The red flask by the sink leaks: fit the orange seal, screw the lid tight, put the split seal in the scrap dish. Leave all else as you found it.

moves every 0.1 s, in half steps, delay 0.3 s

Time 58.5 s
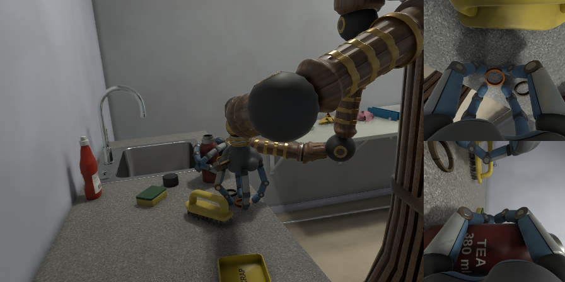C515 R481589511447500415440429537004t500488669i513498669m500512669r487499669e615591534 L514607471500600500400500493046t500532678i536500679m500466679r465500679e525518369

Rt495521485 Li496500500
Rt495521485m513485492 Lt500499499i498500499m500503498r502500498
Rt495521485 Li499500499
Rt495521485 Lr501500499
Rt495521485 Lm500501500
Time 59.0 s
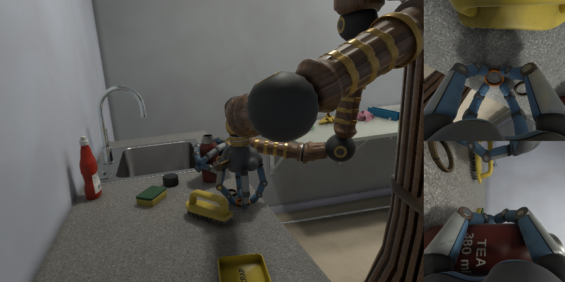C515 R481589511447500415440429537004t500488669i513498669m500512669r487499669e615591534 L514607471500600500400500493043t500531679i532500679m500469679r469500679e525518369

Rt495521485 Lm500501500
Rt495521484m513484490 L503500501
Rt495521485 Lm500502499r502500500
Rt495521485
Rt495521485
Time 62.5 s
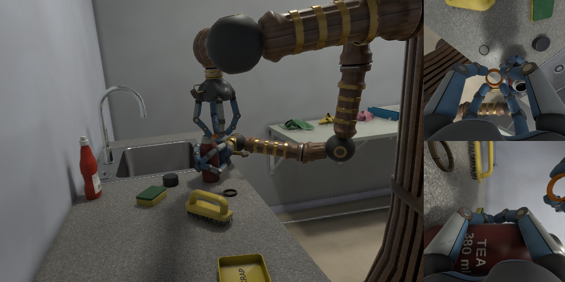C515 R481589511447500415440429537005t500488669i513498669m500512669r487499669e615591534 L495555511501600499402501480041t500531678i532500678m500470678r470500678e510491406

Rt495521485 L476514552
Rt495521485m512484490 L491542521502498504500
Rt495521485 L500550500
Rt495521485 L501540493
Rt495521485m512485492 L502524495
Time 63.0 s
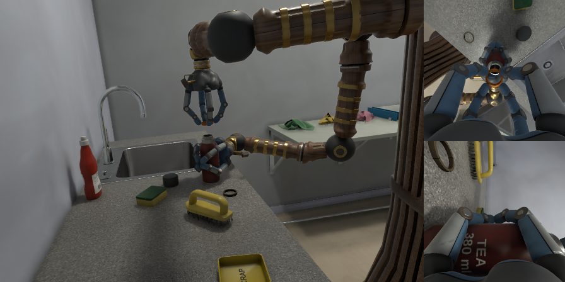C515 R481589512447500415440429537004t500488669i513498669m500512669r487499669e615591534 L489555525501600499403500477041t500531678i532500678m500470678r470500678e511489424

Rt495521485
Rt495521485
Rt495521485
Rt495521485m513484491
Rt495521485
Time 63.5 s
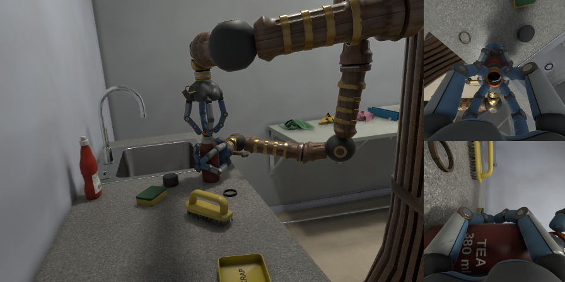C515 R481589511447500415440429537004t500488669i513498669m500512669r487499669e615591534 L489561525500600499403500477041t500531678i532500678m500470678r470500678e511492423

Rt495521485r521484486
Rt495521485 L502498495
Rt495521485
Rt495521485m512484490
Rt495521485r520484487
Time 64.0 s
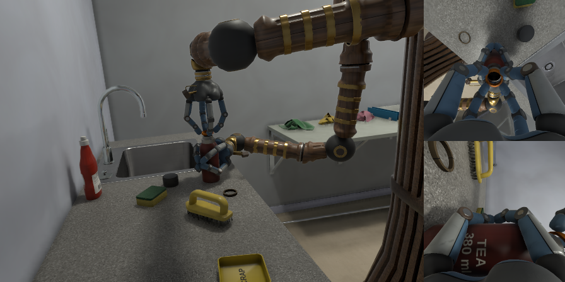C515 R481589511447500415440429537005t500488669i513498669m500512669r487499669e615591534 L489561524500600499403500477041t500531678i532500678m500470678r470500678e511492423

Rt495521485
Rt495521485i481509489m513485491
Rt495521485 L501504497
Rt495521485m512485492 L501510497
Rt495521485 L501510497
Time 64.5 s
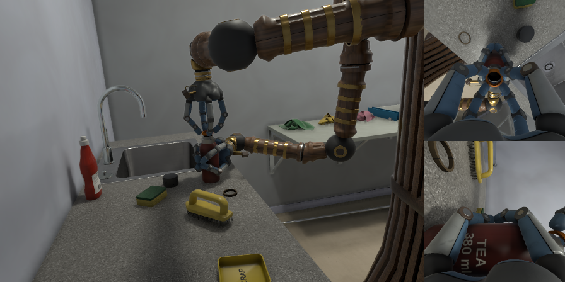C515 R481589511447500415440429537004t500488669i513498669m500512669r487499669e615591534 L489561524500600499403500477041t500531678i532500678m500470678r470500678e511492423

Rt495521485 L504506498
Rt495521485 L504502498t500501500i501500500m500499500r499500500
Rt495521485 Lt500504501i503500501m500496501r496500501
Rt495521485m513484491 Lt500506501i505500501m500493501r493500501
Rt495521485 Lt500506501i505500501
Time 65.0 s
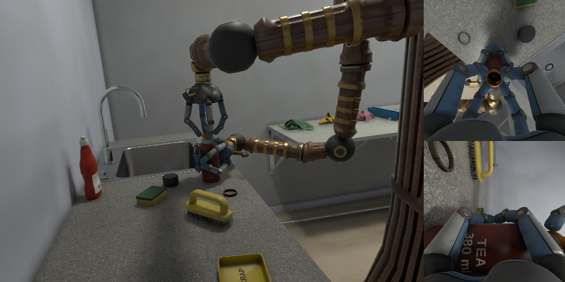C515 R481589511447500415440429537004t500488669i513498669m500512669r487499669e615591534 L489563524500600500403500477041t500531678i532500678m500470678r470500678e511494423

Rt495521485
Rt495521485 Lt500501500
Rt495521485
Rt495521485
Rt495521485
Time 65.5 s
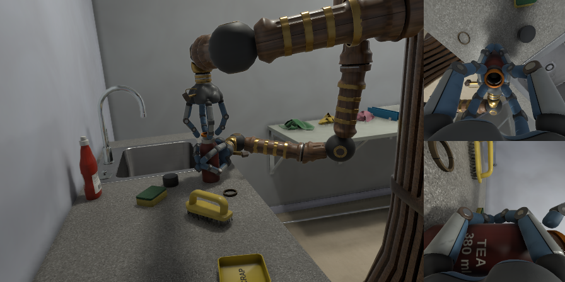C515 R481589511447500415440429537004t500488669i513498669m500512669r487499669e615591534 L489563524500600499403500477055t500538679i537500679m500463679r463500679e511494423

Rt495521485
Rt495521485r520484488 Lt500497500i497500500m500503500r503500500
Rt495521485m513484490 Lt500495500i494500500m500505500r505500500
Rt495521485 L502500499t500495500m500505500
Rt495521485r521484487 Lt500495500i494500500m500505500r505500500
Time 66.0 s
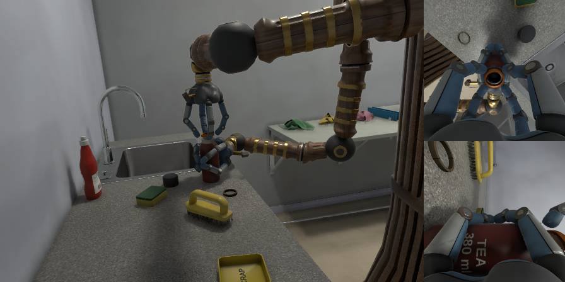C515 R481589511447500415440429537004t500488669i513498669m500512669r487499669e615591534 L489563524500600499403500477054t500537679i537500679m500463679r463500679e511494423

Rt495521485 Lt500499499i498500499m500502499r501500499
Rt495521485m512485492
Rt495521485 Lt500500499
Rt495521485
Rt495520485m513484491 Lm500501500
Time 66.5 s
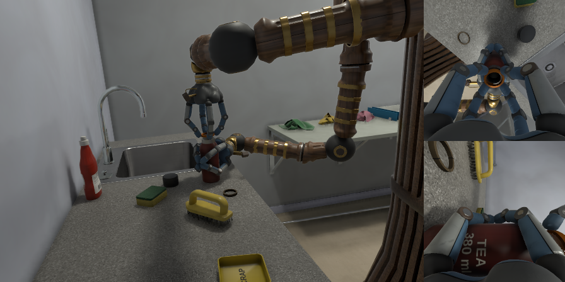C515 R481589511447500415440429537004t500488669i513498669m500512669r487499669e615591534 L489564524500600499403500477046t500533679i533500679m500467679r467500678e511494423

Rt495520485 L503498496
Rt495520485 L503498494
Rt495520485 L505500493
Rt495520485 L506500494
Rt495520485 L506500494
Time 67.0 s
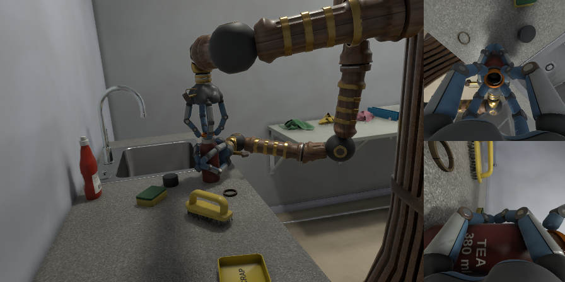C515 R481589511447500415440429537004t500488669i513498669m500512669r487499669e615591534 L489564524500600500403500477046t500533679i533500679m500467679r467500678e511494423

Rt495520485 L504502495
Rt495520485 Lm501500500
Rt495520485 L502502499
Rt495520485 L500502500
Rt495520485 L500502500
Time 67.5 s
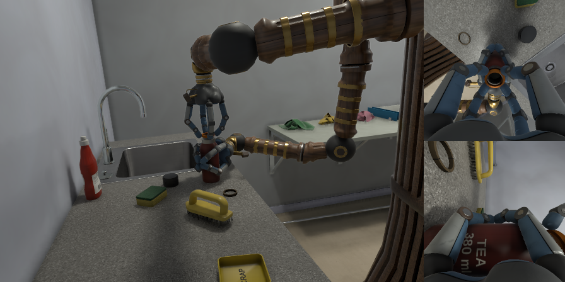C515 R481589511447500415440429537004t500488669i513498669m500512669r487499669e616591533 L489564524500600500403499477046t500533679i532500679m499467679r466501678e511494422

Rt495520485r521484486 L500502500
Rt495520485
Rt495520485
Rt495520485 Lm500501499
Rt495520485r520484487 Lt500498500i497501499m500503499r503500500
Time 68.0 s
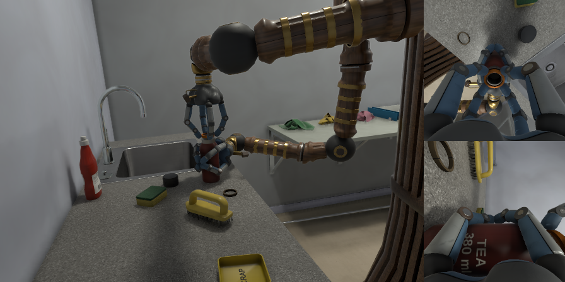C515 R481589511447500415440429537004t500489669i513498669m500512669r487499669e615591534 L489564524500600499403500477046t500533678i533500679m500467679r467500678e511494423

Rt495520485 L501502497t500494498i491501496m500509496r509500497
Rt495520485m512484490 L501504497t500490496i484501493m500516493r516500494
Rt495520485 L503506496t500489495i482500492m500518492r517500493
Rt495520485 L503508496t500489495i483500492r516500493
Rt495520485m512485491 L503510496t500488495i482500492m500518492r517500492
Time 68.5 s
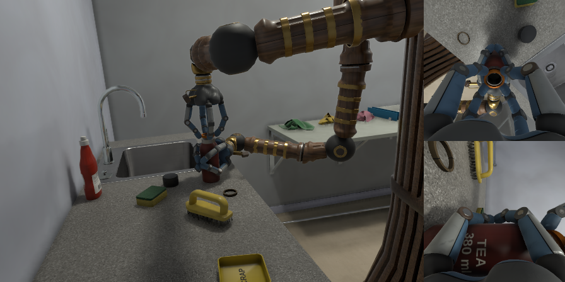C515 R481589511447500415440429537004t500489669i513498669m500512669r487499669e615591534 L489565524500600499403500477043t500531678i530500678m500469678r469500678e511494423

Rt495520486 L501514497
Rt495520486 L502514499m500519491
Rt495520486m513485492 L504512498
Rt495520485 L503514496
Rt495520485 L503514496
